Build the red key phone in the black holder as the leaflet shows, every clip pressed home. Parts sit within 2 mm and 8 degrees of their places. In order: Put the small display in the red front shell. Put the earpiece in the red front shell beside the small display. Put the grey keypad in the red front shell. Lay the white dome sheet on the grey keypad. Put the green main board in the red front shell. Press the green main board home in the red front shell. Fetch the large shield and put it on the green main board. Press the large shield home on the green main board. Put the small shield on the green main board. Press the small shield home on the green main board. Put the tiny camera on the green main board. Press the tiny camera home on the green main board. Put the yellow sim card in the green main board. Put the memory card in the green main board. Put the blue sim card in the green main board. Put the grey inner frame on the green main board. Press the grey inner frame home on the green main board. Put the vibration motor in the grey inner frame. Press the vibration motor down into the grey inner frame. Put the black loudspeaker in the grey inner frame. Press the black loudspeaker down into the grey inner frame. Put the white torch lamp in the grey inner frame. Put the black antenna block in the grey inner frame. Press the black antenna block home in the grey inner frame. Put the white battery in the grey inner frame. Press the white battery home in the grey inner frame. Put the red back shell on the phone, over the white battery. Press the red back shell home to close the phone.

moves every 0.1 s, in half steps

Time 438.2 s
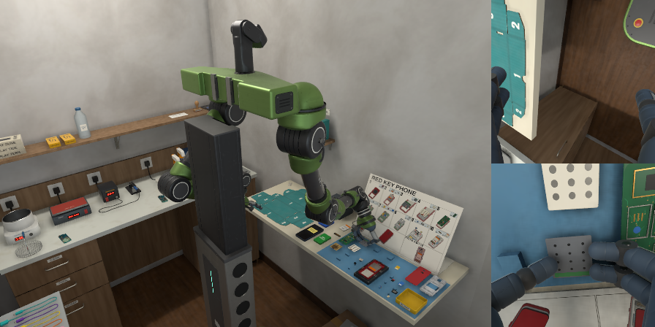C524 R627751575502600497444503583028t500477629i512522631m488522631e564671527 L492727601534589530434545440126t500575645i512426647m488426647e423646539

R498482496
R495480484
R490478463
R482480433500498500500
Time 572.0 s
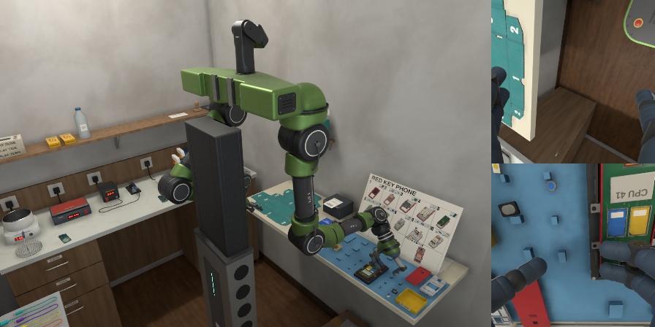C524 R634745519504600495441506581047t500467629i512532631m488532631e544680496 L493727598534589531434545440126t500575645i512426647m488426647e424646536

R640492440
R640494440502498500500
R638496440502498500500
R629498443
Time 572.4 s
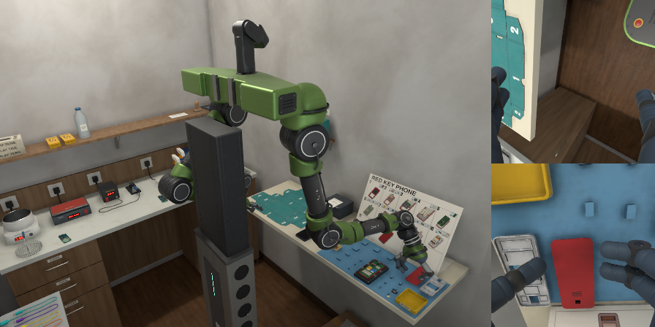C524 R653745512502600496441504580048t500467629i512532631m488532631e560678500 L493727598533589531434545440126t500575645i512426647m488426647e424646536

R611500452502500500500
R586502463
R560504473
R537506482
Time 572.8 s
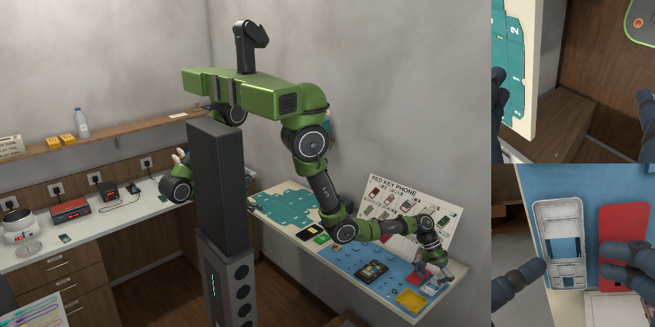C524 R669745505502600498441503580048t500467629i512532631m488532631e574673502 L493727598533589531434545440126t500575645i512426647m488426647e424646536

R521504489
hold
hold
R498498500500500500500
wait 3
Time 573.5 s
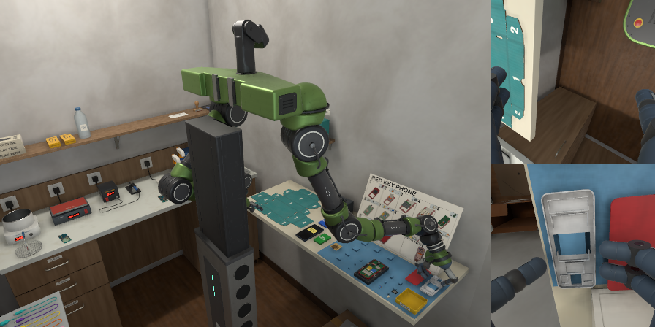C524 R671746504502600497441503581048t500467629i512532631m488532631e577672502 L493727598533589531434545440126t500575645i512426647m488426647e424646536

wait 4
R498512502
R498522502
R498528502
R498526500
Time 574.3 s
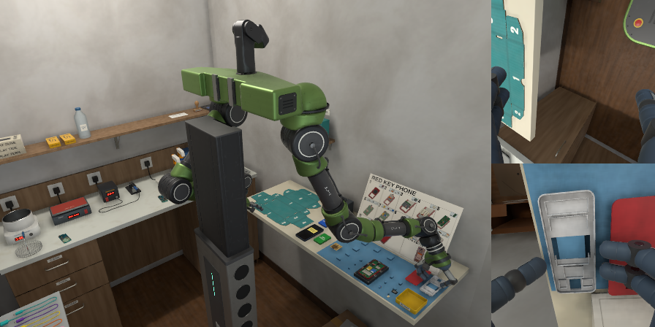C524 R671748504502600497441503581048t500467629i512532631m488532631e578672502 L493727598533589531434545440126t500575645i512426647m488426647e424646536

R498520500
R498512500
R498506500
hold
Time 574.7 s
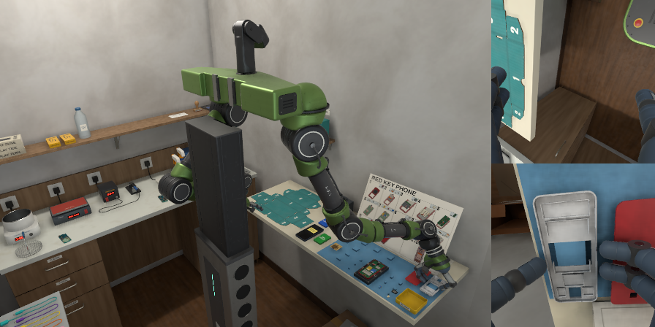C524 R671751504502600497441503581048t500467629i512532631m488532631e578672502 L493727598533589531434545440126t500575645i512426647m488426647e424646536

hold
hold
Rt500505500i500495500m500495500
hold
Rt500505500i500495500m500495500
